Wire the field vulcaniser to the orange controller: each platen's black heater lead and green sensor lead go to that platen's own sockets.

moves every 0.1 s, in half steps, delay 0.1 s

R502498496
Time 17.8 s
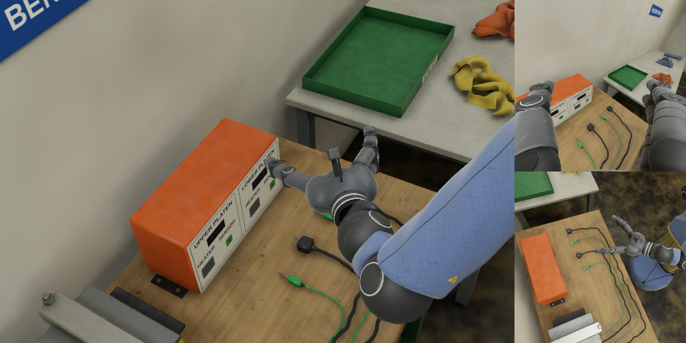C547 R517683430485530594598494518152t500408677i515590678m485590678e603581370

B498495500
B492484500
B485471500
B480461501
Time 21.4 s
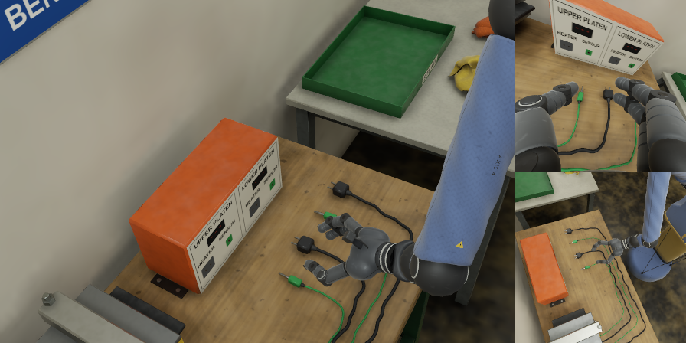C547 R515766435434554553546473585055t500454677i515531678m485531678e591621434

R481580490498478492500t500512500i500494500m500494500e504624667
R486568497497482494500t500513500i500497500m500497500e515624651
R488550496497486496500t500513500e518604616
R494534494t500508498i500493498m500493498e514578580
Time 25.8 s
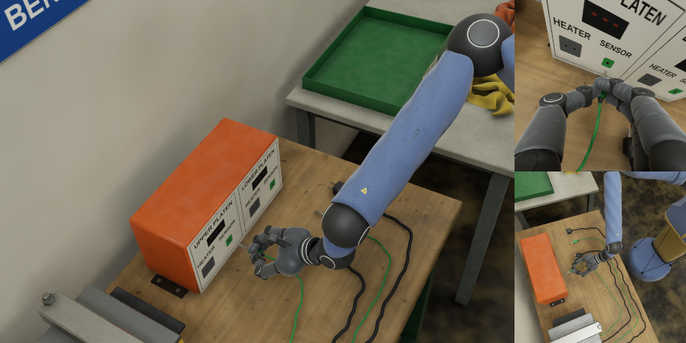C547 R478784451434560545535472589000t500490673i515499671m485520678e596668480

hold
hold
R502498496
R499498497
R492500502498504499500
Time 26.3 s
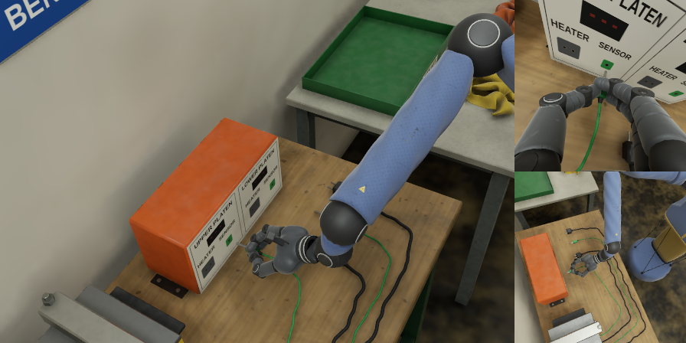C547 R478784452434560545535472589000t500490673i515499671m485520678e596668480

R482500504498508499500
R476500507499506497500
R476500512
R480498512t500528484m500460479
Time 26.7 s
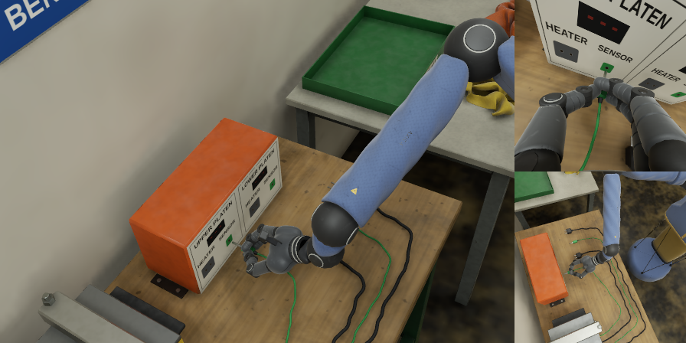C547 R473785454436561547538473588000t500490673i515499671m485520678e594670478

R485496508
R488496505
R492498502
R492500502
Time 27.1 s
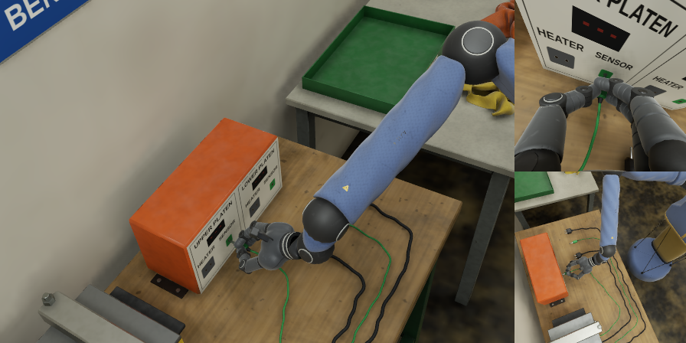C547 R470785455436562547538473588000t500490673i515499671m485519678e594670477

R490500506
R487500507
R487500507
R485498508
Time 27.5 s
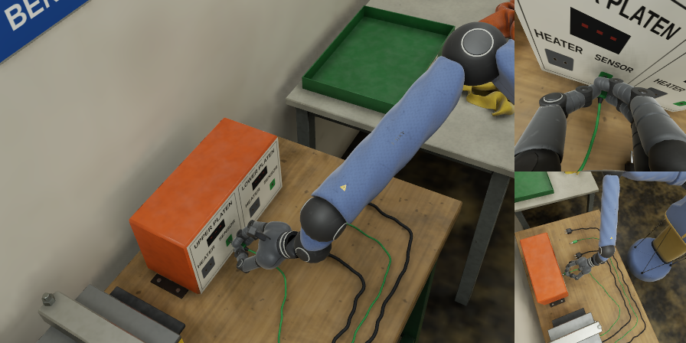C547 R469785456436562546538473588000t500490673i515499671m485519678e593671477

R479498514
R475500516t500531481m500465484
R474502515
hold
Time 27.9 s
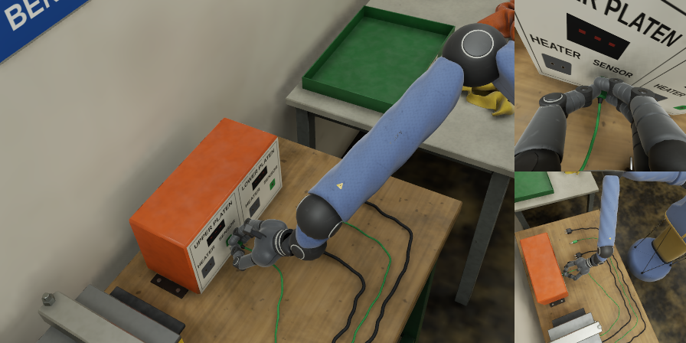C547 R466785458437562547538473588000t500490673i515499671m485520678e593671477

R486500509501500503500
hold
hold
R496500503
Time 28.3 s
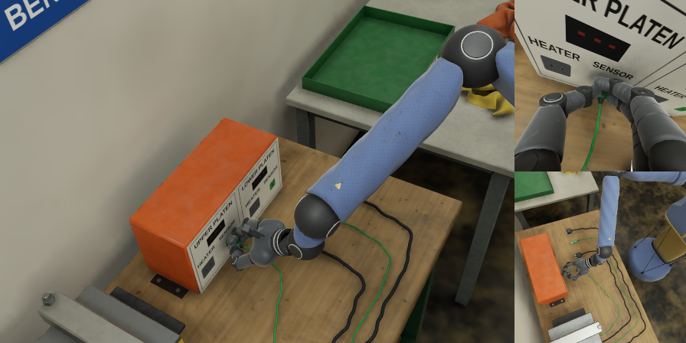C547 R466785458437562547539473588000t500491673i515499671m485520678e592672476

R504498497
R506498497
R507498495
hold
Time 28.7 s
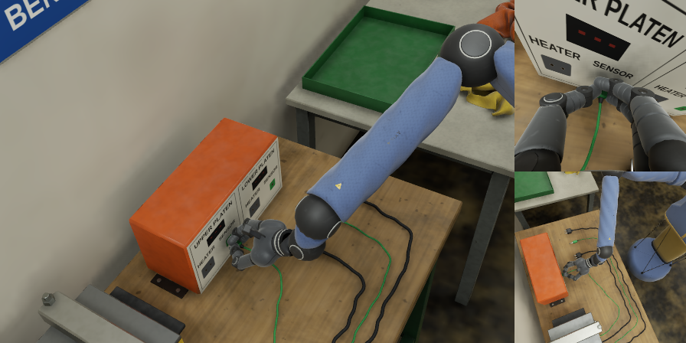C547 R466785458436561547539473588000t500491673i515499671m485520679e593671477

Rm500463483
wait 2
R506496497t500516492i500493497m500480493
R507496499t500501500i500499500m500499500
R510494498t500499500i500501500m500502500
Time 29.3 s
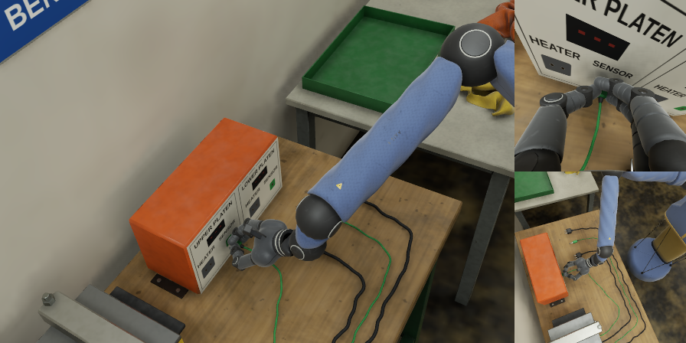C547 R466785458436561547539473588000t500490673i515499671m485520679e593671477

R512494499t500498500i500503500m500503500
R514494496t500498499i500504500m500504499
R517494493t500492499i500515502m500507499
R524486488t500489500i500518504m500504499
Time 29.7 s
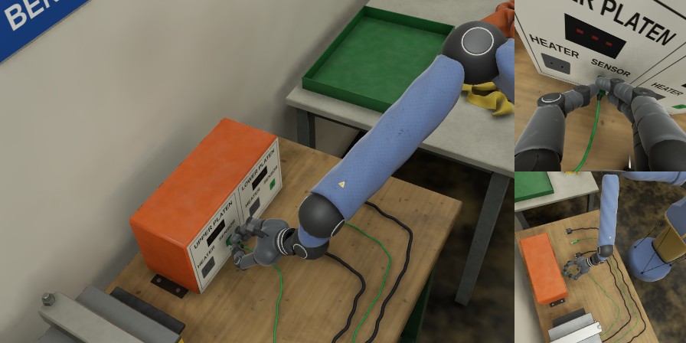C547 R469784458436561547538473588005t500485675i515502672m485524679e594670478

R535478480t500491502i500515505m500498500
R556470475500498500500t500487502i500518504m500504500
R576468477500496500500t500488502i500517503m500508500e535472528
R591476492499492502500e554476547
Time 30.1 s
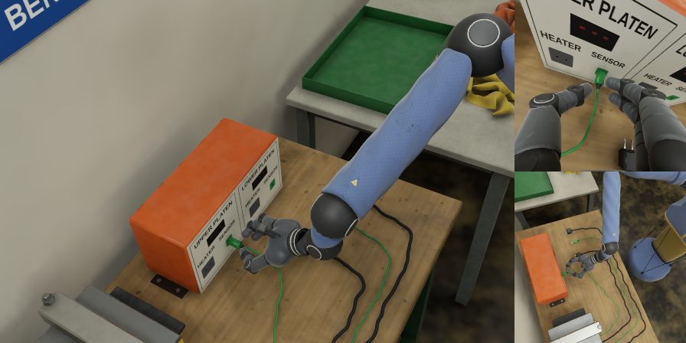C547 R478780454435561546538473589031t500472676i515523677m485527679e600665482

R601488506498488504500e577486568
R604498517498486504500e590496577
R603506519498486504500i500502500e595506578
R593516518498490504500e588514569
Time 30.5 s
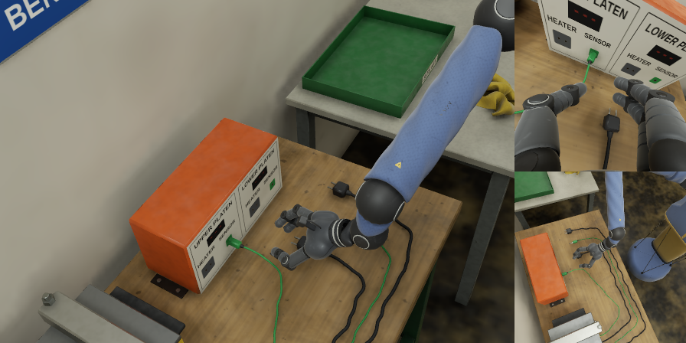C547 R500778455430560539530475592046t500465677i515533678m485534679e618662497

R583524515499492502500e580528563
R565526510e567546556
R550526508500498500500e559564552
R533522506e547554539
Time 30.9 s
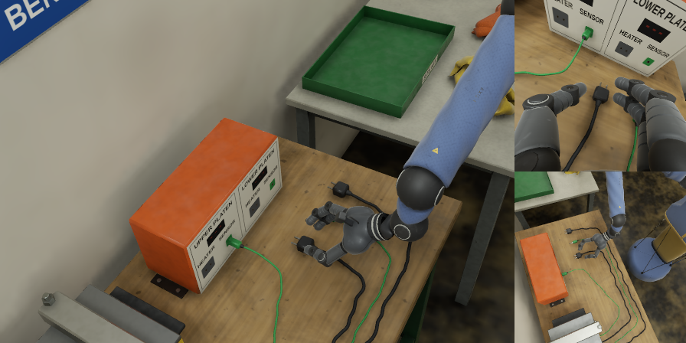C547 R516783458427559535526476594047t500465677i515534678m485534679e631670508

R523516503e535542528
Re523526517
R505498496
hold
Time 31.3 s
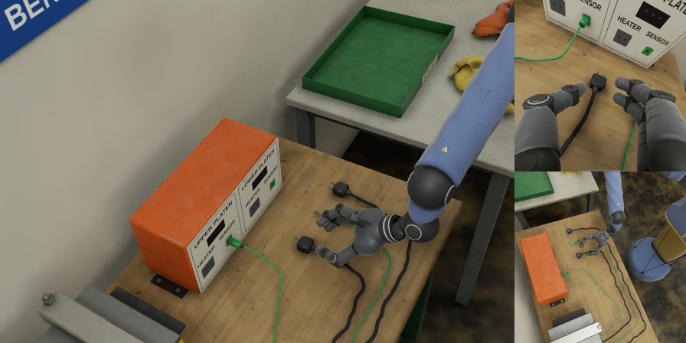C547 R520786460427559535526476594047t500465677i515534678m485534679e635675511

hold
R491502500500502500500
R483508502500504500500
R471516503500508500500
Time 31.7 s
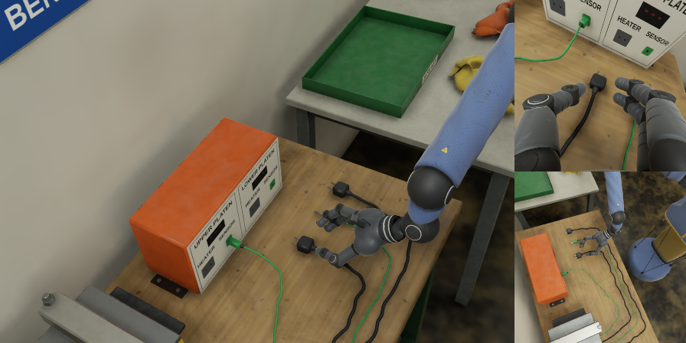C547 R519787460427559536527476593047t500465677i515534678m485534679e633676510

R466520505500510500500
R470522505500508500500
R480522503500506500500t500504500i500496500m500495500
R488518505t500512500i500488500m500487500
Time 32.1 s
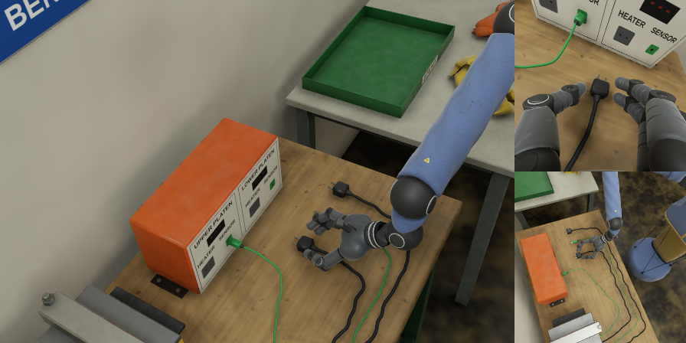C547 R512792462430559540532477592047t500465677i515534678m485534679e625680507

R492512502t500512500i500488500m500487500
R496506498t500504499i500497499m500496499
Rt500515494i500490496m500487495
Rt500529486i500480491m500474489
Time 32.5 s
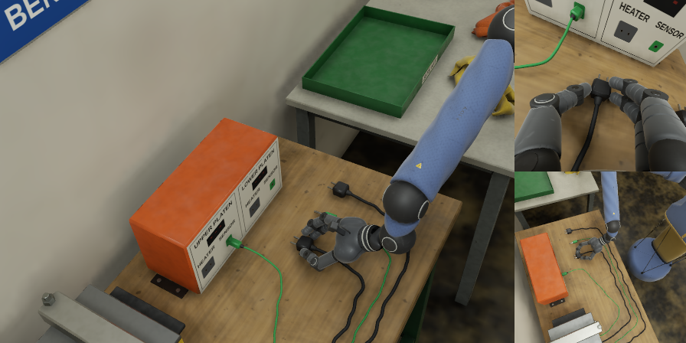C547 R511795463430559540533476591031t500473677i515524678m485528679e624681506

Rt500537480i500473488m500466485
Rt500533482i500481491m500464485
Rt500531484i500489496m500458483
R501496498t500528486i500496500m500455481
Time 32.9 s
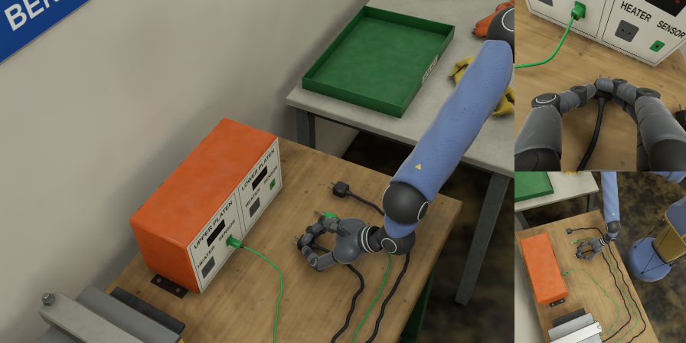C547 R510795462430559540533476591012t500482673i515501667m485533679e624681506

R497486501t500527487i500499501
R490472506m500454481
R474458515503506499500
R459452526506510497500
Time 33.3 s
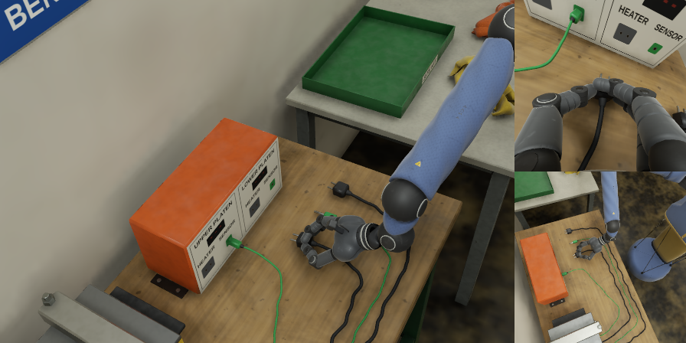C547 R509792464430559541533476591010t500483673i515497667m485534679e624679506

R444458533509514496500e455478465
R441470539511514497500e448486461
R445482534508512498500
R455492528505508498500
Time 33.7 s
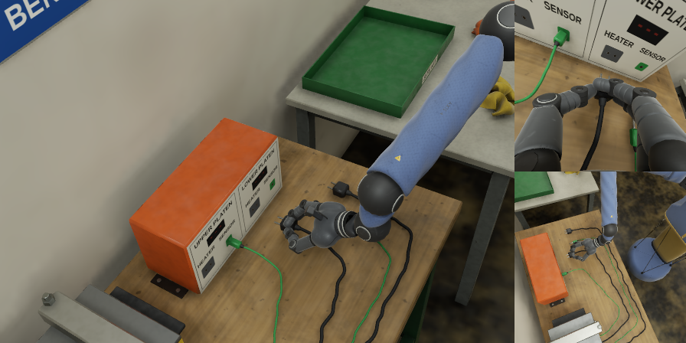C547 R497785472436558550541470586010t500483673i515497667m485534679e615675499

R469496520
R481496510
R491496504t500526487m500453479
hold
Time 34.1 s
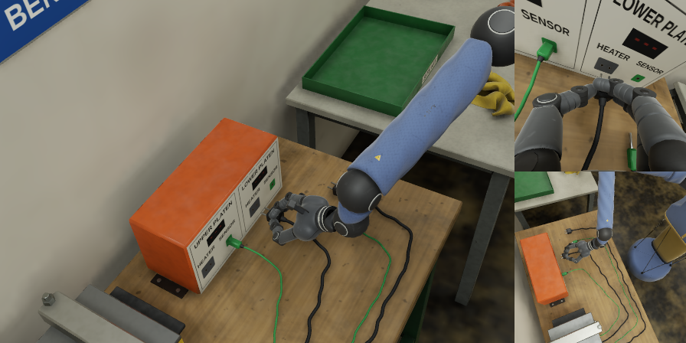C547 R491785477438558553543468585010t500483673i515497667m485534679e613676497

hold
R492496502
R483496507499502497500
R479496509
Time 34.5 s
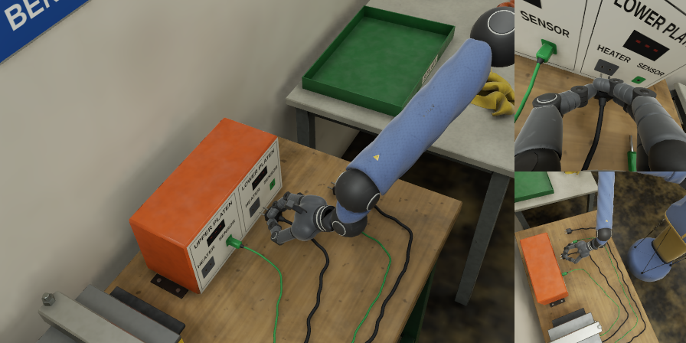C547 R489785478438558553543468585010t500483673i515497667m485534679e612676497

R479496509
R482498508
R486496506t500526488
R487496507
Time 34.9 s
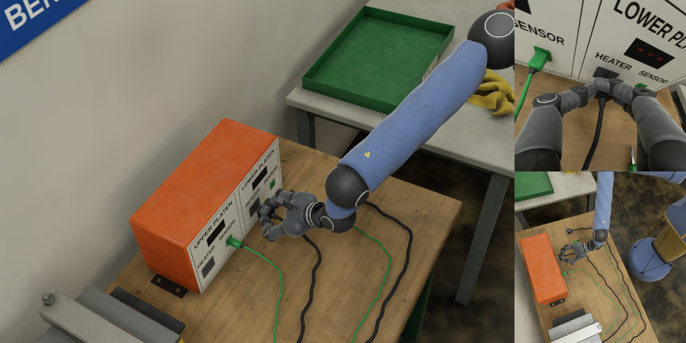C547 R485785480439559553543468584010t500483673i515497667m485534679e611677496

R485498508
R482500508
R484500509
R480500512t500530483m500458484
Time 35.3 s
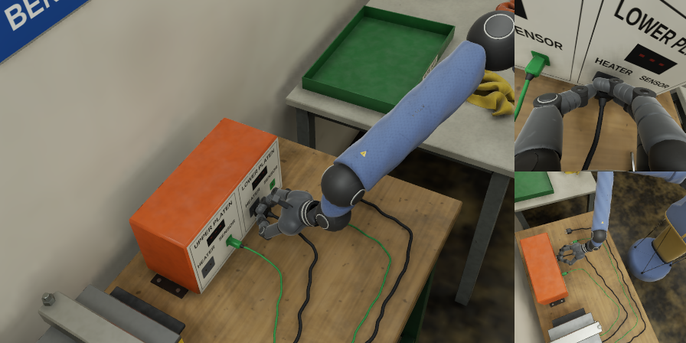C547 R483785481439559553543468584010t500483673i515497667m485534679e610677495

R479502514
R483502511
hold
hold
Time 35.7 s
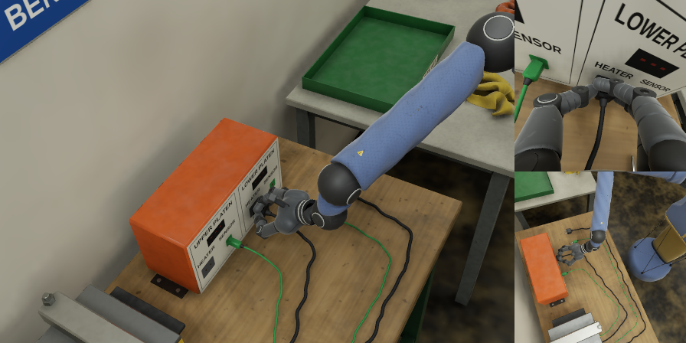C547 R481785482440559554543468584009t500485672i515498667m485535679e609677495

R497500505
R504500500
R508500498
R508498498
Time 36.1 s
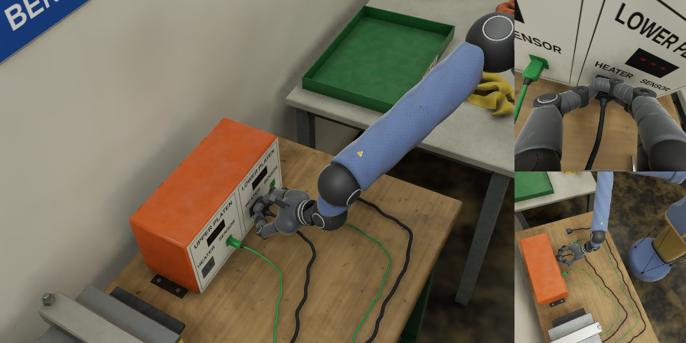C547 R482785482439559554543468584009t500485672i515498667m485535679e609677495

R508498498
R506498497
hold
hold
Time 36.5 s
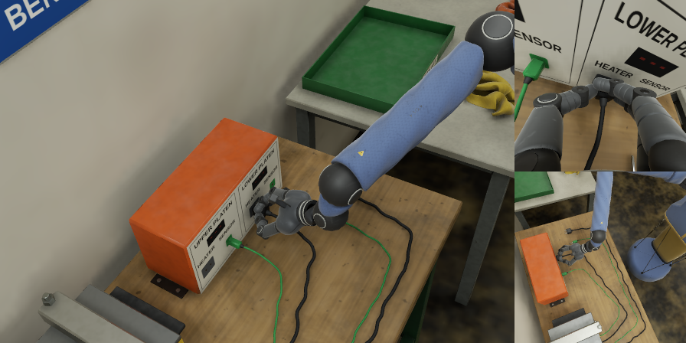C547 R482785482439558553543468584009t500485672i515498667m485535679e610677495

R509498500t500515493m500477494
R512496504t500500499m500499500
R513494505t500499500i500502500m500501500
R514494503t500499500i500503501m500503500
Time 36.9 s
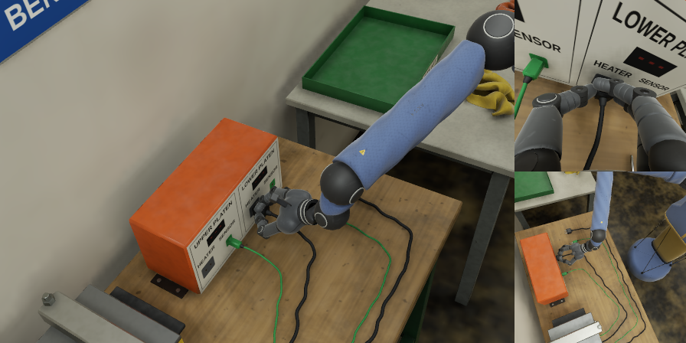C547 R483784482439558553543468585014t500480673i515498667m485535680e611677496

R518494500t500500499i500505501m500505500
R520494497t500494500i500517505m500508500
R528486490t500489501i500527508m500505499
R537478481t500494502i500520509m500492498
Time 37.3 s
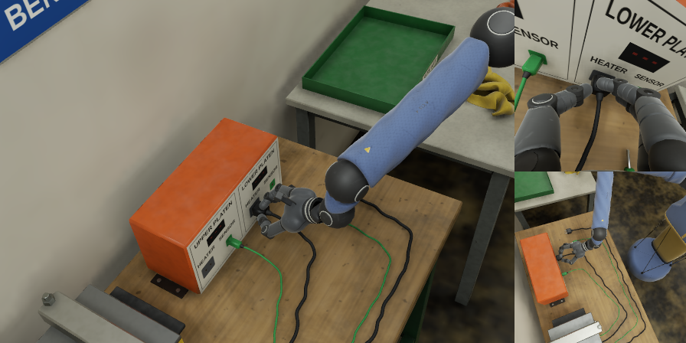C547 R486784482439559553543468585028t500474674i515508670m485541680e613676497

R557470474500498500500t500495502m500486499e526478514
R578472473500494500500t500497501m500487499
R593480486500490500500t500500501i500501501m500498500
R602494500497486501500t500511497i500493498m500495498
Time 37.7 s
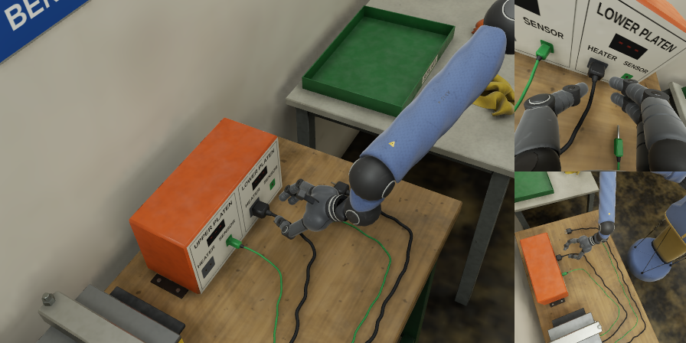C547 R499778478437558551540469586037t500467676i515524678m485529678e620672501

R606506509495482502500t500503500i500500501m500496500
R605512511495482502500t500504500i500501500e639520571
R595520510497486501500t500501502m500497501
R582526507499490502500t500512497i500491497m500492498
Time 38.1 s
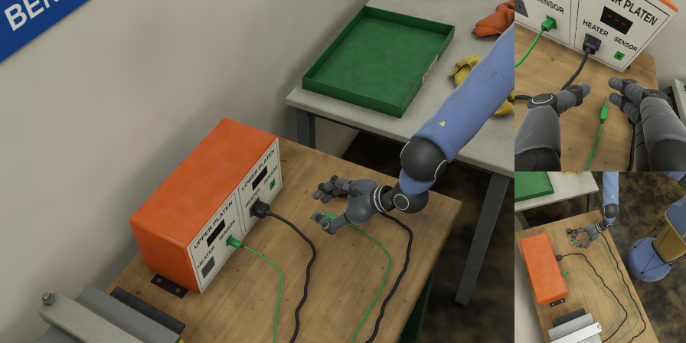C547 R521780479430559541530472591030t500472676i515523678m485526678e645673515

R567530506499494502500t500502500i500501500m500498500e597554540
R552528505498496499500e582562532
R537522504t500495502e561548521
R522514501i500502501
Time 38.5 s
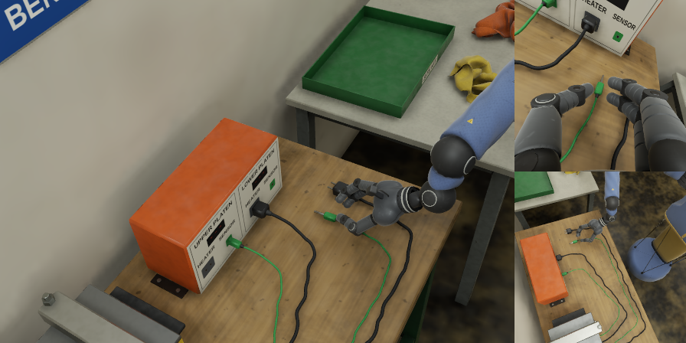C547 R535786481429559538527472592024t500476676i515523678m485523678e664682523

R511506497m500501500
hold
hold
hold
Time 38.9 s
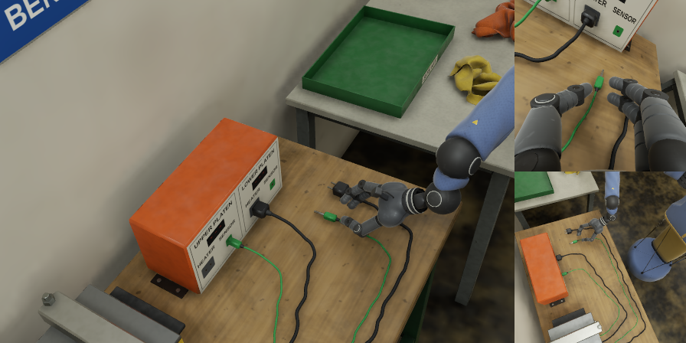C547 R537788481429559538526473592027t500475677i515524678m485524678e668685524

R495502502
R484508505
R473516508500502500500
R468522508
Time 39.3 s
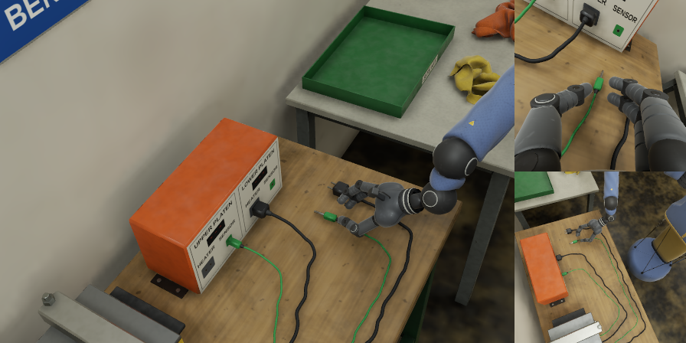C547 R534791483429559538527473592027t500475677i515524678m485524678e665686524

R471522507
R481520506t500504500i500495500m500496500
R488518505t500511500i500489500m500489500
R492514502t500510497i500492498m500493498
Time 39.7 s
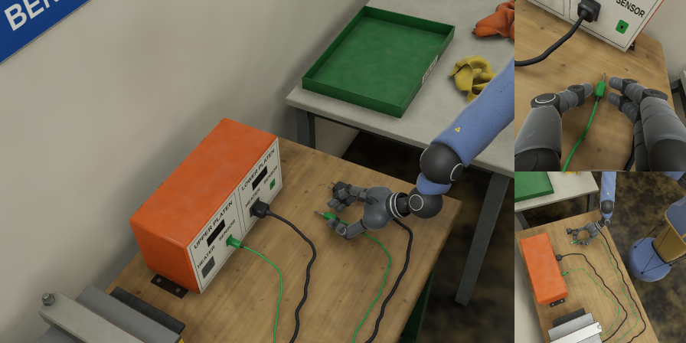C547 R528796485429559539527473592019t500479677i515520678m485520678e661689523

R496506498t500502500i500497500m500498500
Rt500506498i500495498m500495498
Rt500520492i500484494m500483494
Rt500534481i500474487m500472487
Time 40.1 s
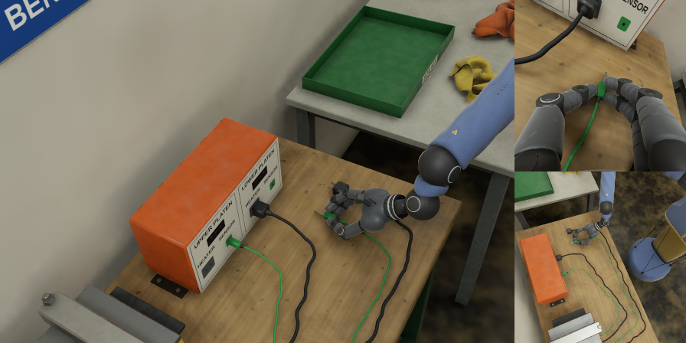C547 R528797485429559539527473592006t500486675i515511676m485518678e661690523

Rt500535478i500475486m500467484
Rt500530482i500485492m500465483
Rt500526485i500490495m500465484
Rt500524486i500491496m500466484
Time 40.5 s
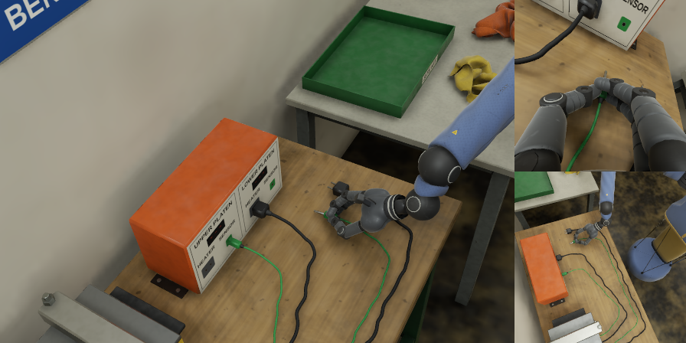C547 R528797485429559538527473592000t500490673i515499671m485520678e661690523

R499494497t500526485i500489495m500464483
R496484500t500528483i500487493m500463481
R488470505502502501500t500529483m500462481e497484496
R472452510500504500500i500487493e483476493
R453442516500508500500e466472487
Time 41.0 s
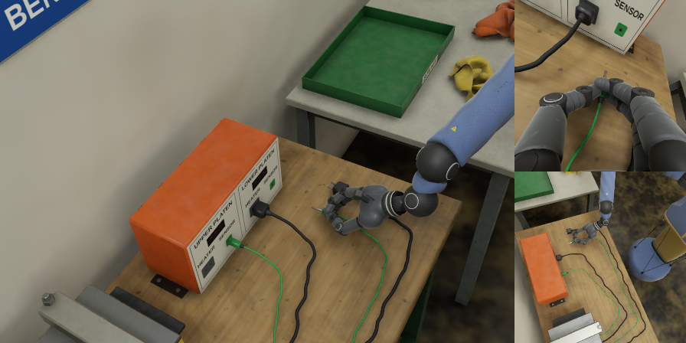C547 R525792486429559539528473592000t500490673i515499671m485520678e659686522

R439450522499510497500e447474481
R431466524499512497500e438482476
R437478525e447492481
R450490521500506500500m500461480
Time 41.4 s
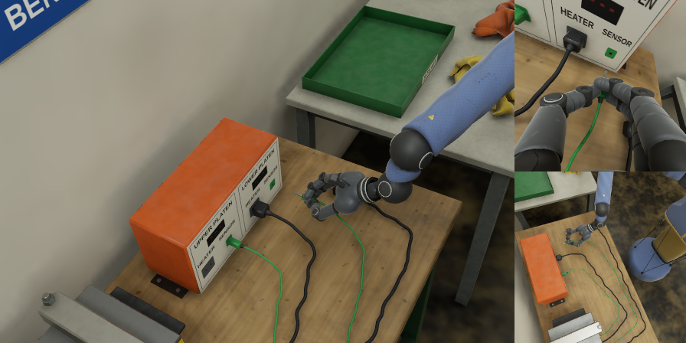C547 R512785492433560543534473590000t500490673i515498671m485520678e650682519

R468494517
R481496510
R491496504
hold
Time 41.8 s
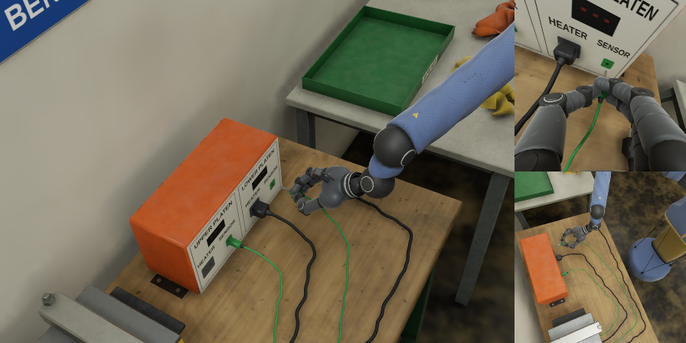C547 R505784496434560545536473589000t500490673i515498671m485520678e645682517

hold
hold
R491498500500502500500
R484500505499504497500
R477500508499504497500
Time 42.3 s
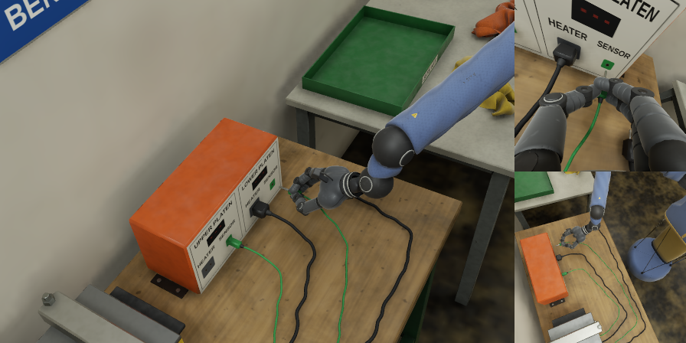C547 R504785496434560545536473589000t500490673i515498671m485520678e642682516

R478498511500504500500t500528484m500460479
R481498510
R482498508
R487498507
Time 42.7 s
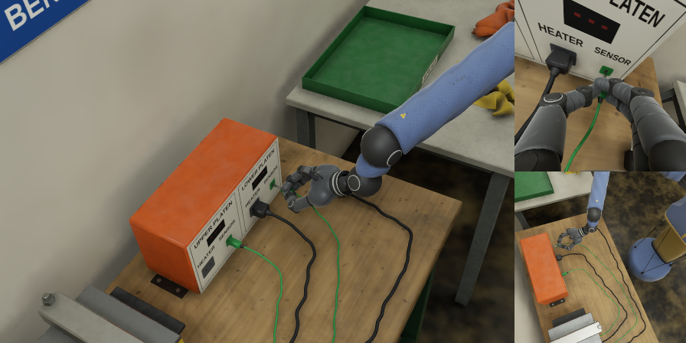C547 R500785499435561546538473588000t500490674i515498671m485519678e640683515

R492498502
R494498503
R494498503
R491498504
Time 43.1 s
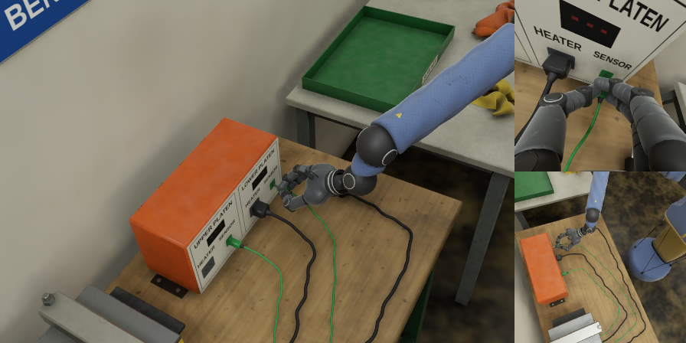C547 R498785500435561546538473588000t500490674i515498671m485519678e638683514

R488500505
R487500507500500500500
R486498509
R481500510
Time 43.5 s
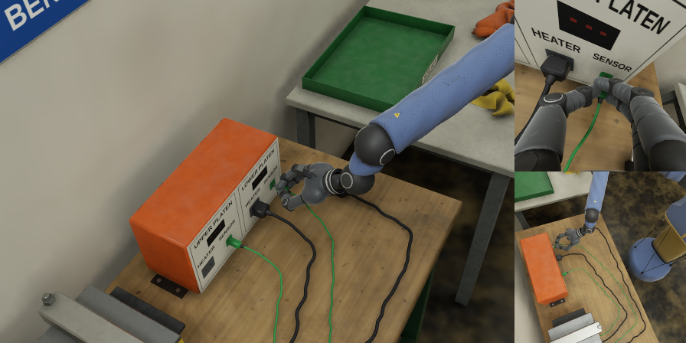C547 R496785501436561546538473588000t500490674i515498671m485519678e638683514

R477500513t500532480m500465484
R477500513
R478500511
hold
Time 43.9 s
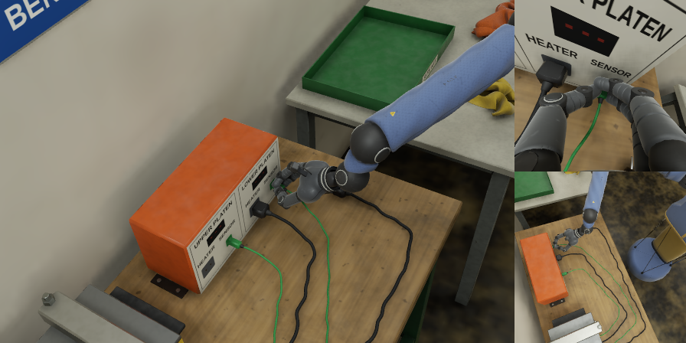C547 R494785502436561546538473588000t500491673i515498671m485520678e636683513

R485500508
hold
hold
R494500503
R504498497
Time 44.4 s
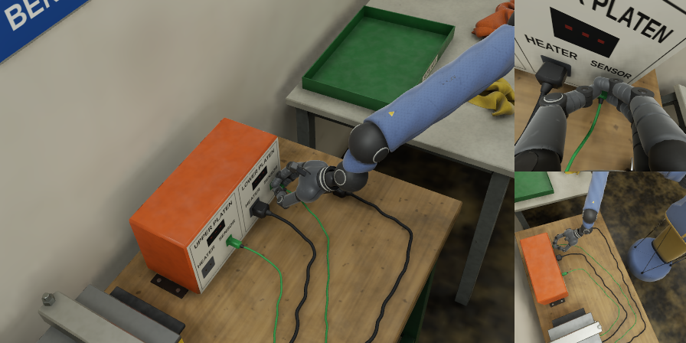C547 R493785502436561546538473588000t500491673i515498671m485520678e636684513

R506498497
R506498494
hold
hold
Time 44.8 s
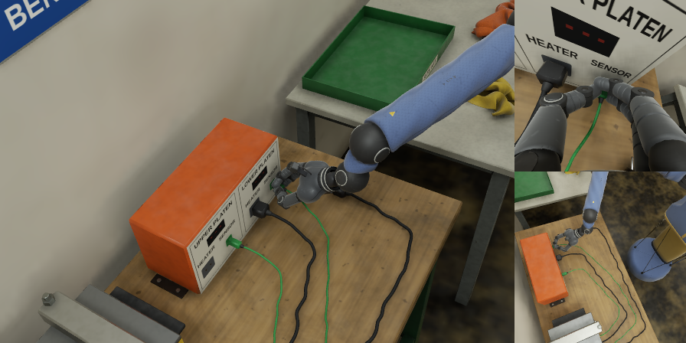C547 R494785502436561546538473588000t500491673i515498671m485521679e637683514

R505496498t500516492i500493497m500480493
R509494500t500500499i500499500m500499500e505498503
R511494501t500499500i500501500m500501500e505496503
R512494499t500498500i500503500m500503500
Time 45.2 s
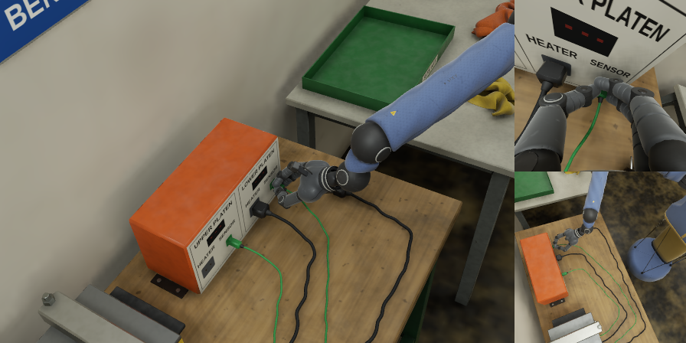C547 R494785502435561546538473588000t500488674i515499672m485521680e637682514

R515494497t500498499i500504500m500504499
R518494496t500492500i500515503m500507499
R524486488t500489501i500519505m500504499
R534478479t500490502m500499500
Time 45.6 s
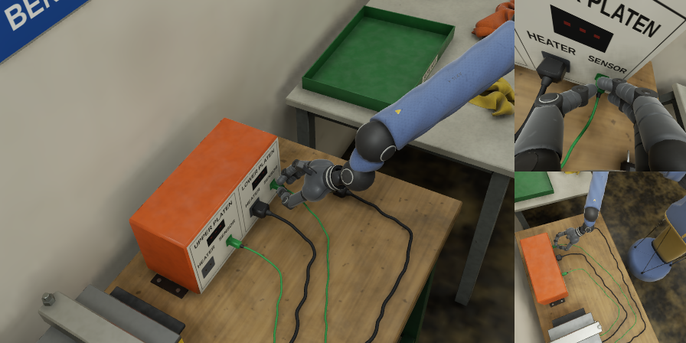C547 R498784502435561546538473588016t500480675i515511674m485527678e640682515

R553470474t500487502i500519504m500505500
R572468475500498500500t500488501i500517502m500508500
R590476489499496502500
R600488503498494504500e607506537
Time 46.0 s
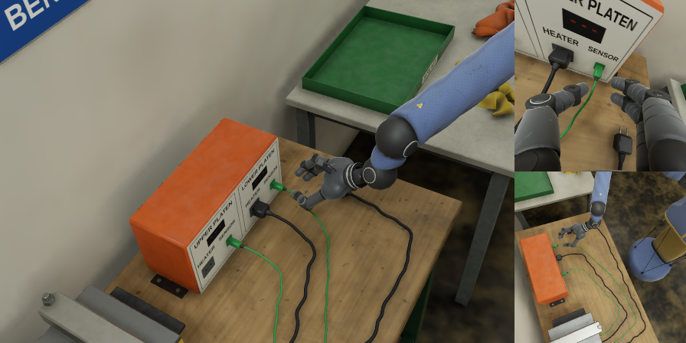C547 R513778497434560545537474589043t500466676i515531678m485533678e653680520

R602498513498494504500i500503500
R599504514498494504500
R591514512499494502500
R580522511499496502500
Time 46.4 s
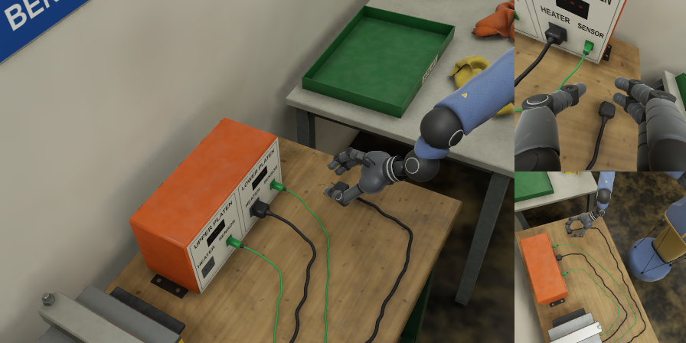C547 R532779500431559542534476591047t500464676i515533678m485534678e672682525

R561526510499498502500
R548528507
R532522503e541518504
R521512500e526512502
